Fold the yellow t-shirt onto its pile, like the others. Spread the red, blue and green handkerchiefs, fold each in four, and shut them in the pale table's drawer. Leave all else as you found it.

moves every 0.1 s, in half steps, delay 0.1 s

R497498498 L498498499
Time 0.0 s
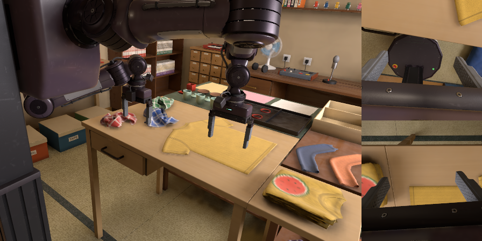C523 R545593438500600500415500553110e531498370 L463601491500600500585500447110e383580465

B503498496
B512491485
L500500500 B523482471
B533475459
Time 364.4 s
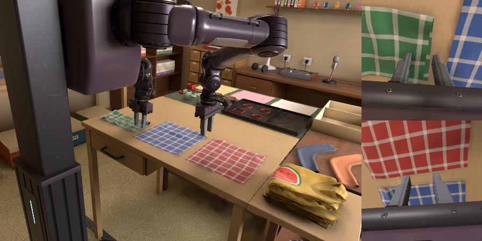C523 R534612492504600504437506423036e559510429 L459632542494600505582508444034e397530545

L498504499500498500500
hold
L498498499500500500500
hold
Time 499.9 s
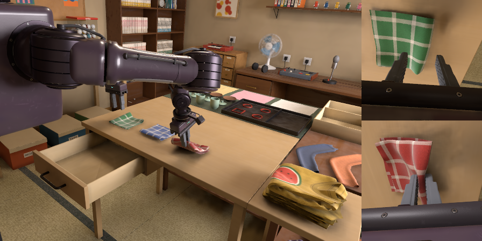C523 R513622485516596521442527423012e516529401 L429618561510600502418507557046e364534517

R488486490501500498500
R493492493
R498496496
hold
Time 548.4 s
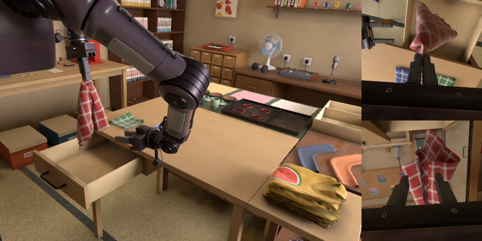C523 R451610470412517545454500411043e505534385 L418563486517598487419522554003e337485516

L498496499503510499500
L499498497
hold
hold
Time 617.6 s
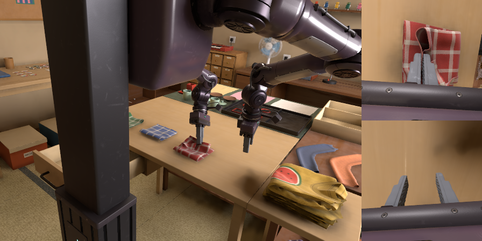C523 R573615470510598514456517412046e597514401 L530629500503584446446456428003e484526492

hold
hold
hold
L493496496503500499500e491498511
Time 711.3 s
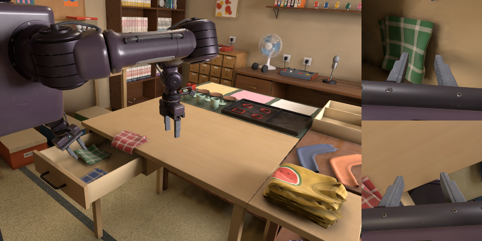C523 R500610481507600505556500417060e512514411 L399650502535589529447544428042e313543501

L503472492506502494500
L504470493506502494500
L503472492503500495500
L502482494502500497500
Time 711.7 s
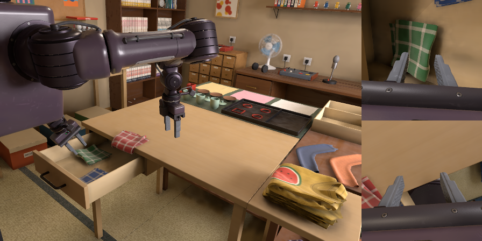C523 R500610481507600505556500417060e512514411 L400644500539587532448549430042e310540500

hold
hold
hold
L508496498502502497503e508502505
L518494498506502494506e513506509
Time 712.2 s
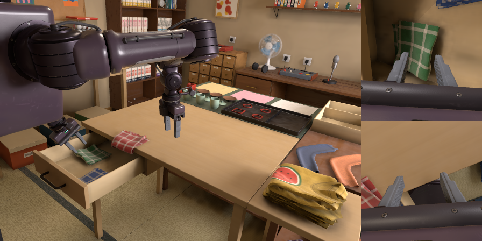C523 R500610481507600505556500417060e512514411 L400643500539586532449550430042e310540500

L523492498507500493500
L523494498508500491504
L525494497510502492500
L527492499510502492503
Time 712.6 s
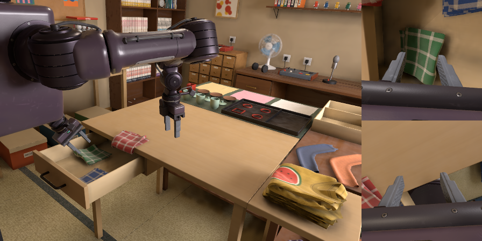C523 R500610481507600505556500417060e512514411 L405642500544582537451556434052e312543501

L530490498511502490500
L531492496511500490504
L532492495512500489500
L535492494512502489503
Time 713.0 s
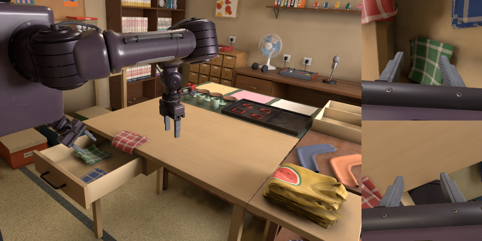C523 R500610481507600505556500417060e512514411 L412640500550575543455565439059e317548502

L535492494512502489500
L535494494512502489503
L538494493512502489500
L538494493512502489504e543532504
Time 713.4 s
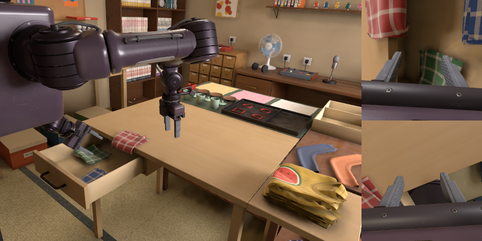C523 R500610481507600505556500417060e512514411 L420639499557567548460574446065e324555502

L537496491513502487500
L537496491512502489503
L535496490511502490500
L533496490512502489500
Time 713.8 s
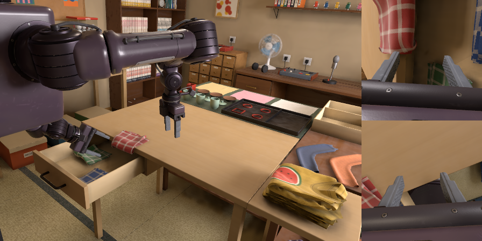C523 R500610481507600505556500417060e512514411 L429638498563557553465581453072e332563502

L531496489511502490500
L531496489510502492500
L530498491510502492500
L527498491510502492500
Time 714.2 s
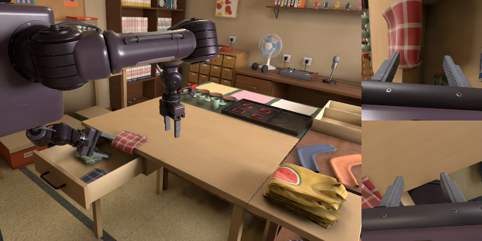C523 R500610481507600505556500417060e512514411 L436638496568548556470587461072e339569500

L524498492507502493500
L520498491507502493500
L512498493e518508498
L502498497
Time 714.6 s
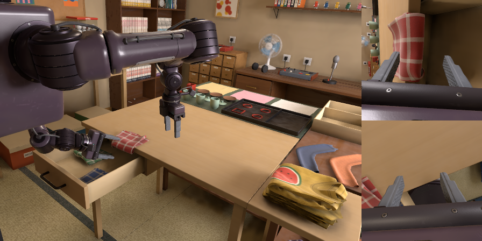C523 R500610481507600505556500417060e512514411 L441638495571541557475591466072e344572498

hold
hold
hold
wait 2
L499500502
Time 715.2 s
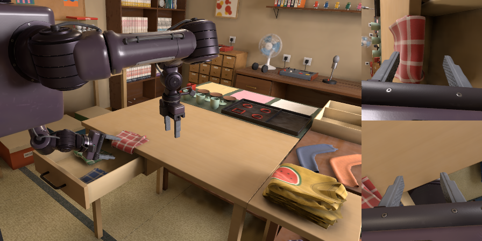C523 R500610481507600505556500417060e512514411 L441638495571541557475591466072e344572498

hold
L498498499
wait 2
L505498503
L511498512501500498500
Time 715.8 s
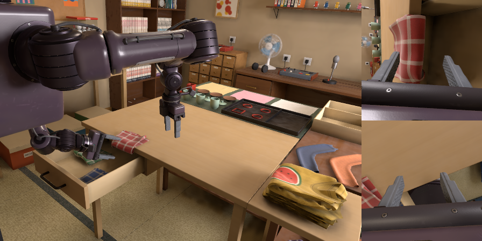C523 R500610481507600505556500417060e512514411 L441638495571541557475591466072e344572498

L515498514
L513498513503500499500
L513496513
L513496513501498498500
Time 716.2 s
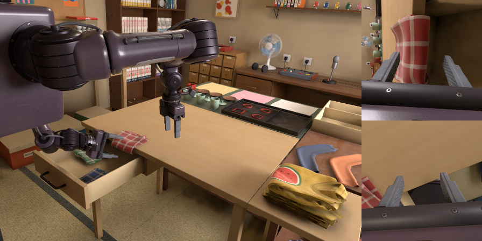C523 R500610481507600505556500417060e512514411 L444638498571540558475591467072e345571499

L513496513502498497500
L513498513
L515498514503500499500
L515496514
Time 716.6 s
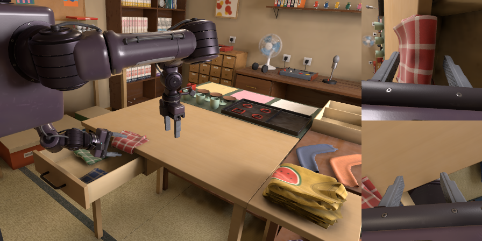C523 R500610481507600505556500417060e512514411 L448637502571538559477592468072e347572499

L513496513501500498500
L511496512501500498497e510494507
L504496505e508494505
L496494495
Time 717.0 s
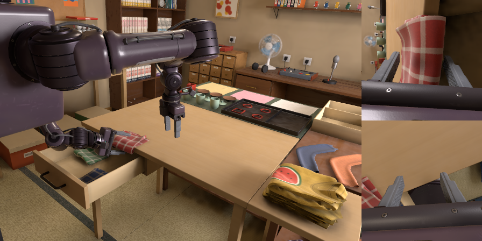C523 R500610481507600505556500417060e512514411 L451637505572537559478593469072e348571500

L494494491
L494494491501500498496
L494494491
L494494491500500500497
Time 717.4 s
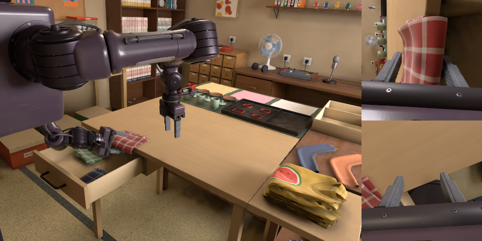C523 R500610481507600505556500417060e512514411 L450636503572536559478593470065e348571499

L494494494
L496494495500500500496
L496494495
L496494495502500501496
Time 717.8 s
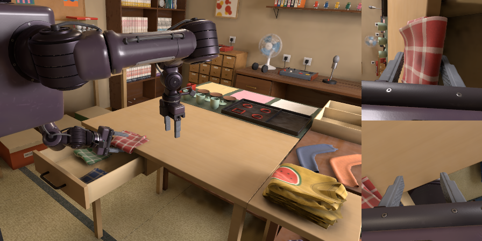C523 R500610481507600505556500417060e512514411 L449635502572537559478593469058e347571500

L497496493
L497496493500500500495
L498494496
L498494496500500500495
